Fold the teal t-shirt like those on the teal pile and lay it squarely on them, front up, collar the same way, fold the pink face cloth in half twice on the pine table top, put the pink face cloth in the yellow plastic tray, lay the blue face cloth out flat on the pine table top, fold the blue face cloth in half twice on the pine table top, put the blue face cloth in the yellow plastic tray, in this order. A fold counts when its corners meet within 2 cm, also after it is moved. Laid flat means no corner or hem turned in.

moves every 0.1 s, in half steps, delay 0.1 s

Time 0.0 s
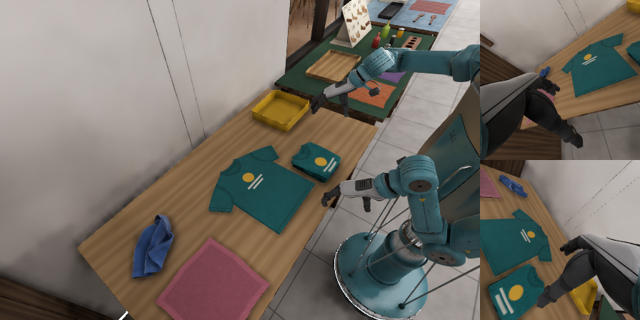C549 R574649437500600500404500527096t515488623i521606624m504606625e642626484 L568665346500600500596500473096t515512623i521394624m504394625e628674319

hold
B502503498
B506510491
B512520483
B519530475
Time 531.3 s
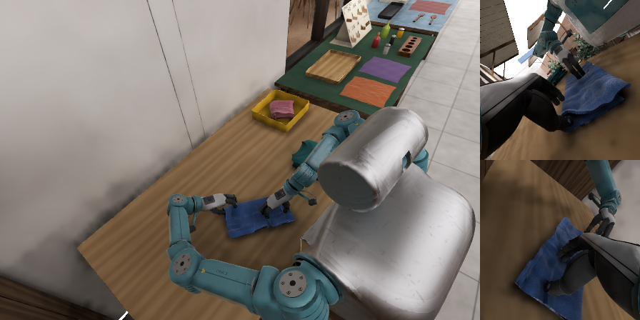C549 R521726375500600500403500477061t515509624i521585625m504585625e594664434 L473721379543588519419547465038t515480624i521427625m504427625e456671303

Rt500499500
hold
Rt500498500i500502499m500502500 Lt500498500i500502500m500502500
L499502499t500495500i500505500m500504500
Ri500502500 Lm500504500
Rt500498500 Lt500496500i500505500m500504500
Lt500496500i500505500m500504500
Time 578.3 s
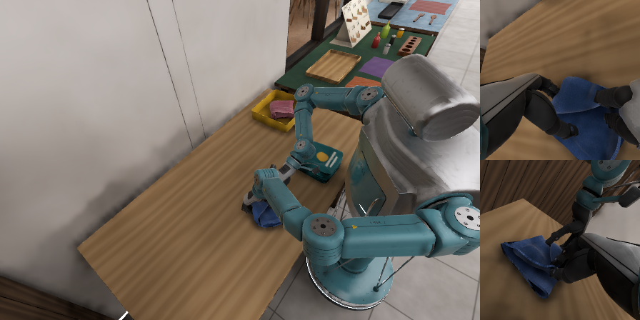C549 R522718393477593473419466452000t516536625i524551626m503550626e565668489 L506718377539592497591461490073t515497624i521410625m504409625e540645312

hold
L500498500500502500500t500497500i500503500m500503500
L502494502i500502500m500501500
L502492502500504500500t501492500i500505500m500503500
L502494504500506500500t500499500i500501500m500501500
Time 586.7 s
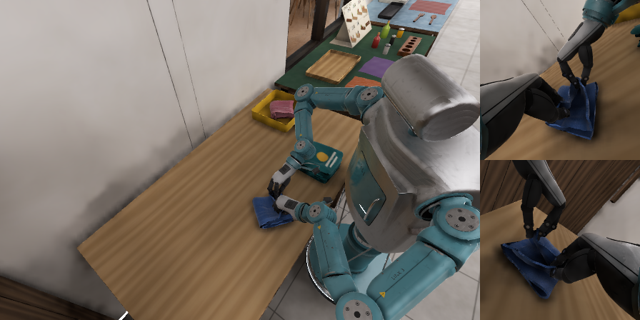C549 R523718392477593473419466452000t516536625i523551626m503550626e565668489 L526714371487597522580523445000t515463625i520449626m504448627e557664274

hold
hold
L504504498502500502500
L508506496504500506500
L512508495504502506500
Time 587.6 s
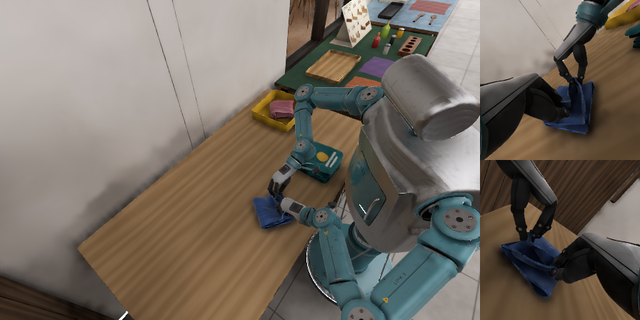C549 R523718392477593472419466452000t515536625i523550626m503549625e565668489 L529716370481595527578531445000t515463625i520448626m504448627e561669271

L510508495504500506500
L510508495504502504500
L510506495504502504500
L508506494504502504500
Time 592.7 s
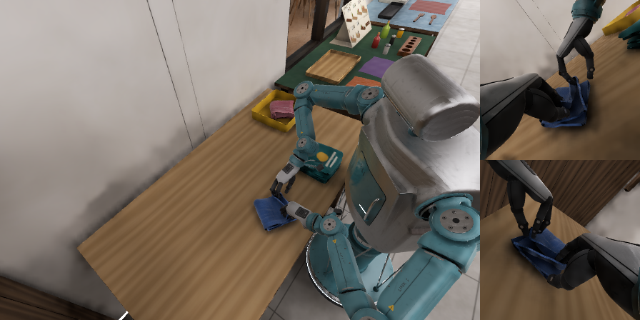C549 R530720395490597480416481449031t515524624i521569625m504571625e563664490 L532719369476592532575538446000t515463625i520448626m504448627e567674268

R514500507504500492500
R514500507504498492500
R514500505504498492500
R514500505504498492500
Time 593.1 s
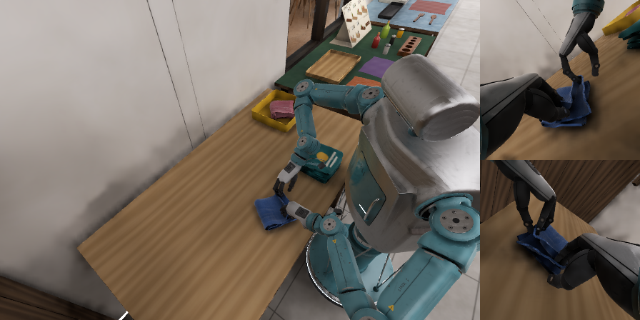C549 R533720397495599484416487448030t515524624i521569625m504569625e563663490 L532719369476592532575538446000t515463625i520448626m504448627e567674268

R514500505504498492500
R512500507504496492500
R510500504504496492500
R506500504504496494500
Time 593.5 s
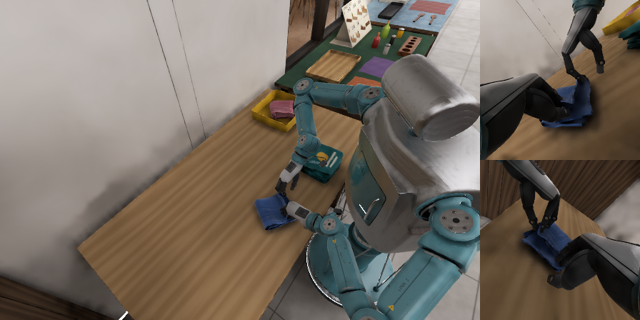C549 R536720398501599487416494445030t515524624i521568625m504569625e563661490 L532719369476592532575538446000t515463625i520448626m504448627e567674268

R504496502504496494500
R502490504504496494500
R500482504504494494500
R500476504504494494500e492470502
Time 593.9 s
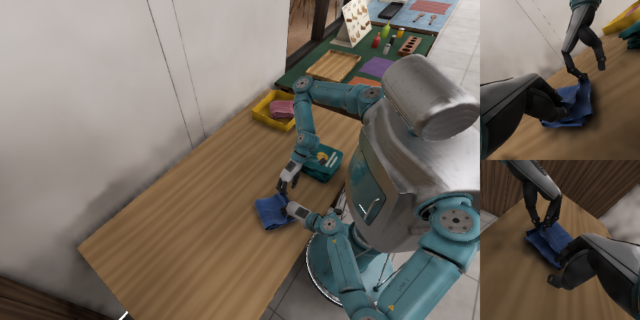C549 R537718399506599490418499443030t515524624i521568625m504569625e562659490 L532719369476592532575538446000t515463625i520448626m504448627e567674268

R498470504502492496500
R496468502502492496500
R498480502
hold
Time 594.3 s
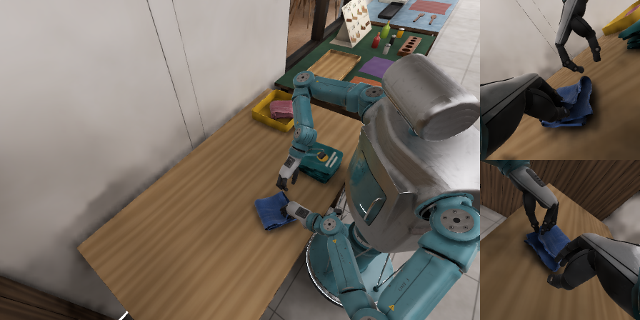C549 R537712400509599493421503439030t515524624i521568625m504569625e561653491 L532719369476592531575538446000t515463625i520448626m504448627e567674268

hold
hold
R504502490496492506500t500502500i500499500 L496494500500504500500
R509506480494486510500t500507499i500496499m500499500 L490490501500506500500
R511508479491484512500t500502500i500499500m500500501 L488488501500508500500
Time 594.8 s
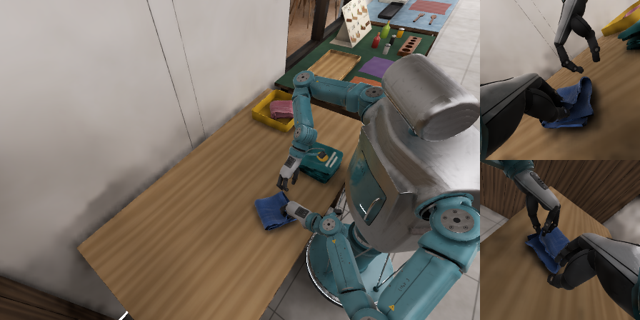C549 R537712399507599491423500436028t515525624i521568625m504569625e561653491 L532718369476592532574538444000t515463625i520448626m504448627e566673268

R511508479489484513500t500506499i500496500m500498500 L490488501500508498500
R511508479489486513500t500499500i500501500 L492490502500508498500
R511508479491486512500i500501500 L490490501500508500500
R511508481491488512500 L490492501498506500500
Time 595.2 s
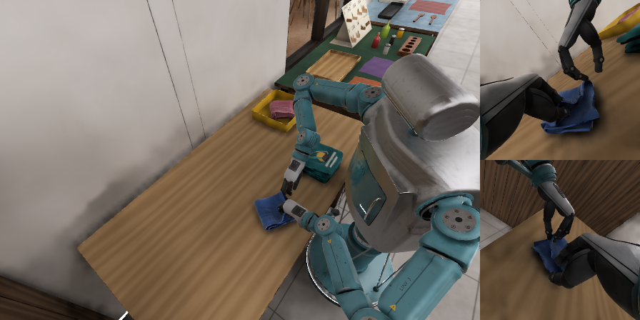C549 R539714394499599485432489428022t515529624i521566625m504567625e562656491 L530716370479592533571538440000t515463625i520448626m504448627e565669267

R509510482491490512500 L490492501498506500500
R509510482491492512500 L490492501500508500500
R509510482491494512500 L490494501500508498500
R509510484490496509500 L490496501500508498500
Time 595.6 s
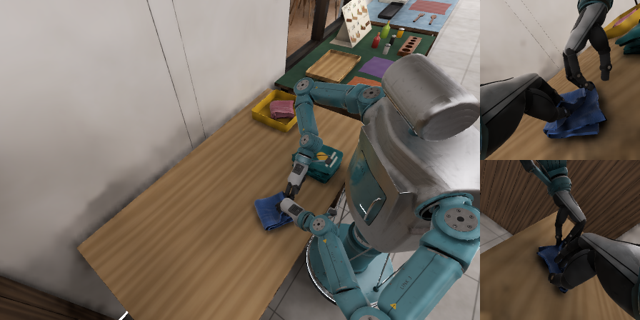C549 R541716390492597479438478424024t515527624i521567625m504567625e563661491 L527714370481592534567537436000t515463625i520448626m504448627e563666267

R507508486490496509500 L492496504500508500500
R507510488492496510500 L490494501500506500500
R507510486492498510500 L490496501500506500500
R507510486492498510500 L490496501500508500500
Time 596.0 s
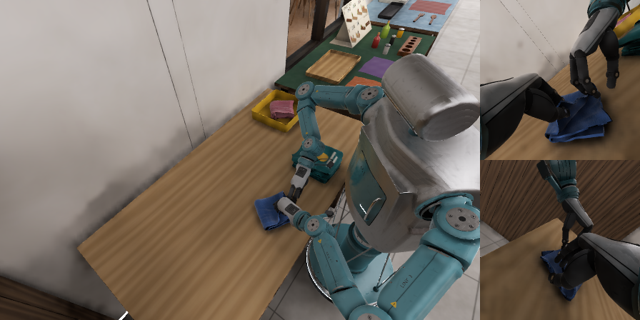C549 R542718386486595472442469424025t515527624i521567625m504567625e566666491 L525713370483592535564537433000t516463625i520449626m504448627e561663267

R507510486490498509500 L490496503500508500500
R507512488490498507500 L490496503500506500500
R506512490492498508500 L490498501500506500500
R504512490492500508500 L490498501500506500500
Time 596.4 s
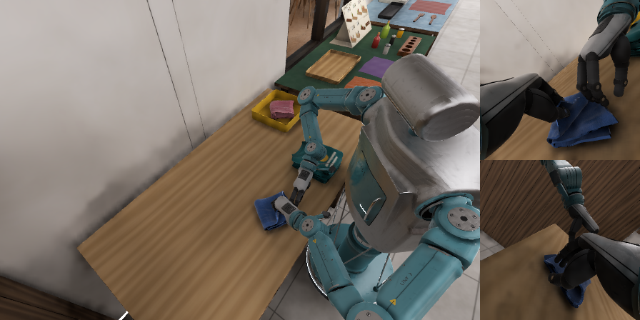C549 R544720383480592465446460426025t515527624i521567625m504567625e569672490 L523712371485592535561537430000t516463625i520449626m504448627e560660267

R504512490490500507500e514522497 L490498501500508500500
R504512490490500507500 L490498503500508500500
R504512492492498508500 L490498503500506500500
R504508496 L494498502
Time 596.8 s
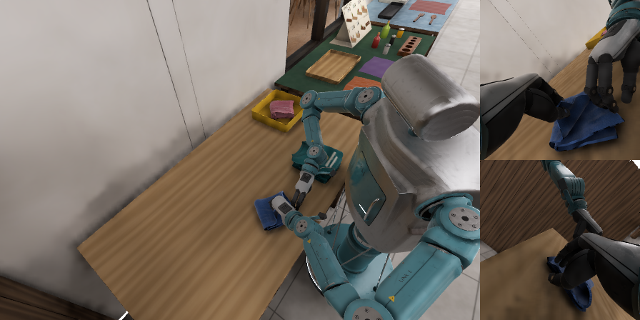C549 R544722381475588459448452429025t515527624i521567625m504567625e572676490 L521712372487592536557537427000t516463625i520449626m504448627e558656268

R502504498498500502500
hold
hold
R494500494
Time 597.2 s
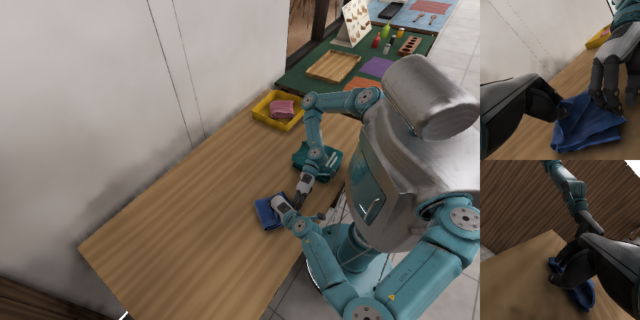C549 R545723380474587457450450430025t515527624i521567625m504567625e574678490 L521712372487592536556537426000t516463625i520449626m504448627e557655269

R491500488
R489500485
R489500487
R489500489
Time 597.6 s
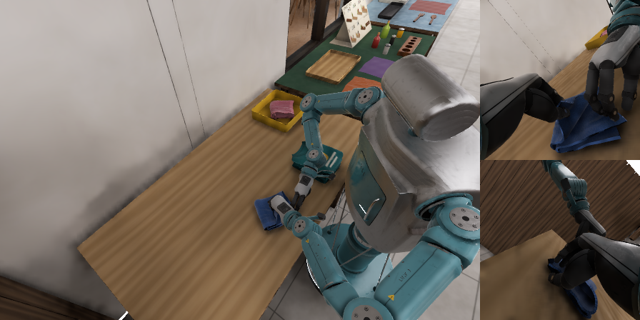C549 R543723378474587457449450430025t515527624i521567625m504567625e572679488 L521712372487592536556537426000t516463625i520449626m504448627e557655269

R489500489
R491500490
R491500490
R488498491
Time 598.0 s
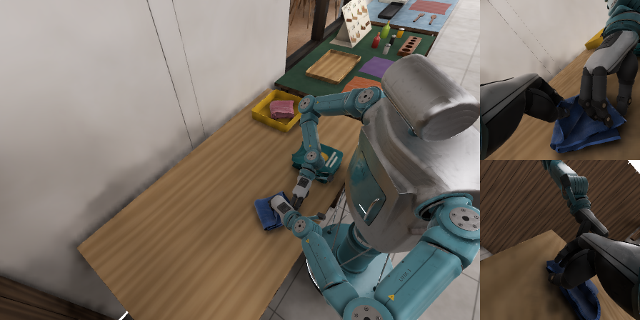C549 R540723376474587457449450430025t515527624i521567625m504567625e570680485 L521712372487592536556537426000t516463625i520449626m504448627e557655269

R488498491
R490498492
R492498494
R494498498
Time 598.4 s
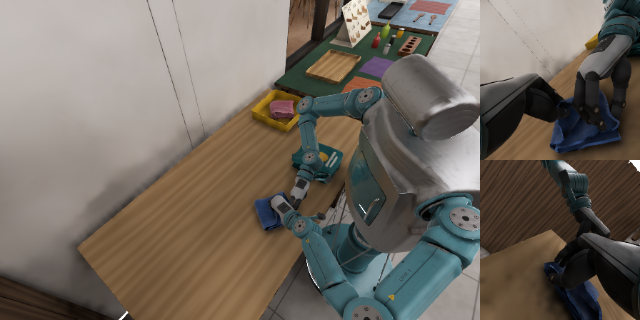C549 R538723374474587457449450430025t515527624i521567625m504567625e568680484 L521712372487592536556537426000t516463625i520449626m504448627e557655269

hold
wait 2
R502500502t500504500i500496500m500496500
R504500504
R504500504i500496500m500496500
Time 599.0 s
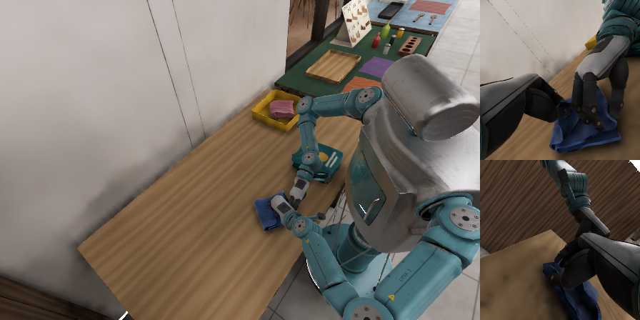C549 R538723374474587457449450430023t515528624i521566625m504566625e568680483 L521712372487592536556537426000t516463625i520449626m504448627e557655269

R504500504t500503500i500496500m500496500
R504500504t500503500i500496500m500496500
Rt500503500i500496500m500496500
R502498502t500503500i500495500m500495500
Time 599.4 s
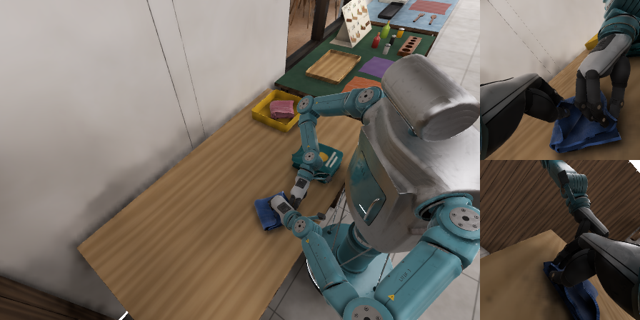C549 R539723375474587457449450430013t515532624i521561625m504561625e568680484 L521712372487592536556537426000t516463625i520449626m504448627e557655269

R502500502t500503500i500495500m500496500
R502500504t500503500i500495500m500495500
R502500504t500503500i500495500m500495500
Rt500504500i500495500m500495500
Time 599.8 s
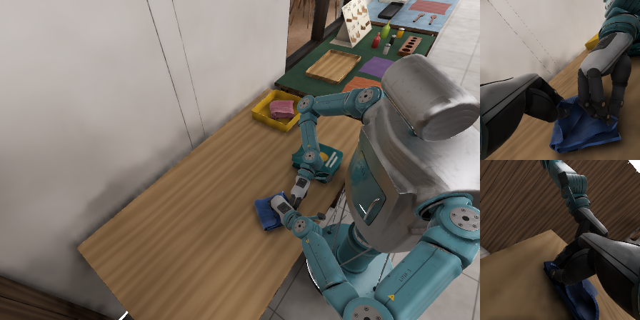C549 R539723375474587457449450430004t515536624i521555625m504555625e569680485 L521712372487592536556537426000t516463625i520449626m504448627e557655269

Ri500494499m500495500
Rt500505500i500494499m500495500
Rt500503500m500497500
Rt500508498i499494498m500497498
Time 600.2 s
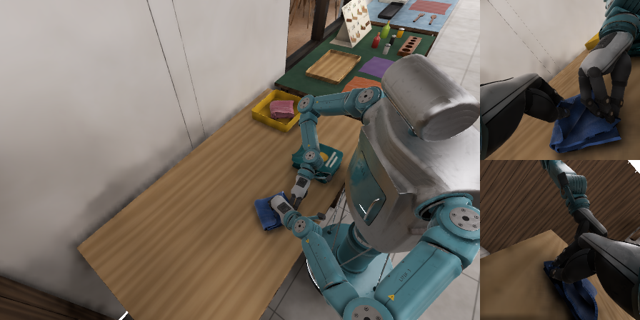C549 R539722376474587457449450430001t515536625i521552626m504551626e569679485 L521712372487592536556537426000t516463625i520449626m504448627e557655269

Rt501514496i499490497m500495497
Rt501517495i499488496m500494497
hold
Ri498489496
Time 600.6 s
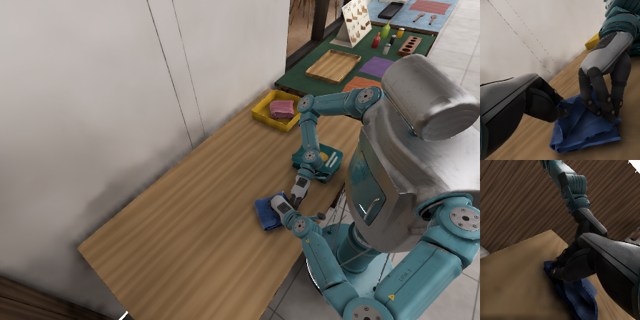C549 R539723376474587457449450430000t515537625i523551626m504550626e569679485 L521712372487592536556537426000t516463625i520449626m504448627e557655269

Rt501516495m501493497
hold
R498496496500502500500
R498494494t502516495i498489496 L500502498
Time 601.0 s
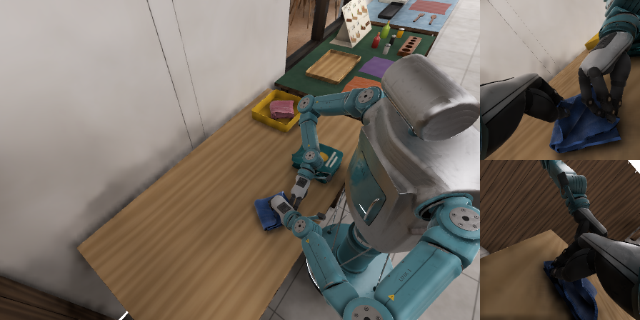C549 R539722376474587457449450430000t514537625i522550626m504549626e569679485 L521712372487592536556537426000t516463625i520449626m504448627e557655269

R496494492500502500500
R496494494500504500500 L498500498
R496496494 L498500498
R498498494500502500500
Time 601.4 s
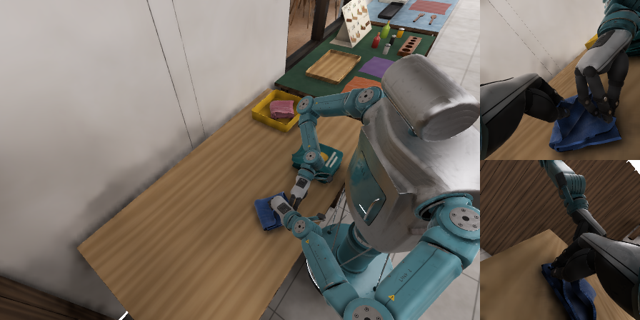C549 R538721374473587458448450431000t513538625i522550625m504549626e568680484 L520712371487592536556537426000t516463625i520449626m504448627e557655269

R496500492500504500500 L500500498
R496502492500504500500 L500500498
R496504494 L500500498
R496504494500502500500 L498500498
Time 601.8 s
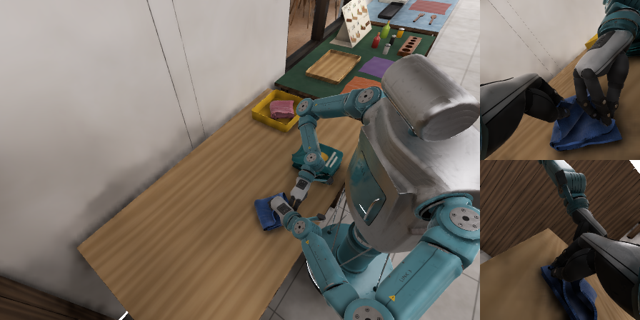C549 R538721373472587459446450432000t513538625i522550625m504549626e567681482 L520712371487592536556537426000t516463625i520449626m504448627e558655268

R496506494500504500500 L498500498
R496506494 L498500496
R498504496500502500500
R500502498
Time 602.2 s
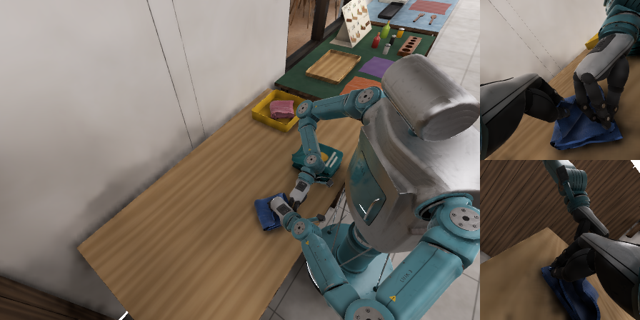C549 R537722371472587459445450433000t513538625i522550625m504549626e567683480 L520712370487592536556537426000t516463625i520449626m504448627e558655268

hold
hold
Rt503514495i499492496m500496497
Rt502504498i499501500m500504499
Rt502494499i499512501m500509498
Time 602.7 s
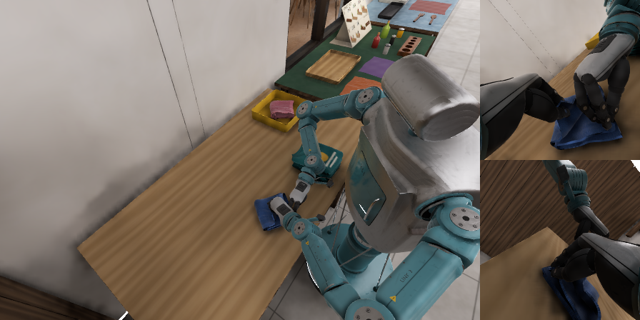C549 R537722371471587459445450433000t513538625i522550625m504550626e567683480 L520712370487592536556537426000t516463625i520449626m504448627e558655268

Rt501490500i499515501m500514500
Rt501488500i500518500m500514500
Rt500493500i500508499m500508501
Rt500498500i500502499m500503500
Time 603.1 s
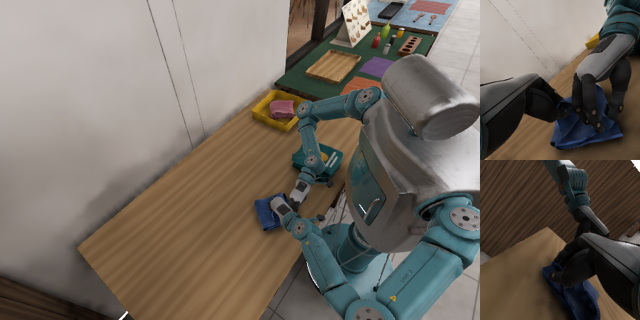C549 R537723371471587459445450433022t515528624i521567626m504565625e567683480 L520712370487592536556537426000t516463625i520449626m504448627e558655268

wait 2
R502500502i500499500
hold
R502498502
R502498502
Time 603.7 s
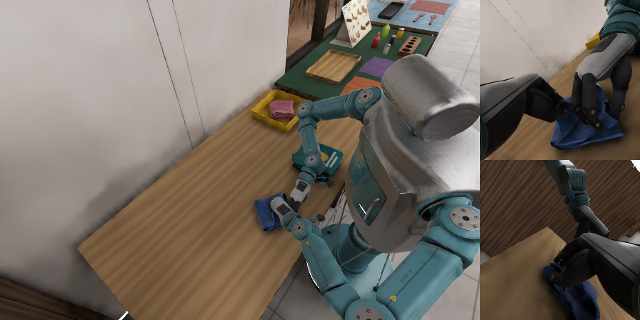C549 R537723372471587459445450433023t515528625i521566625m504566625e567683480 L520712370487592536556537426000t516463625i520449626m504448627e558655268

R502498502
R504498502
R504498504
R504498504
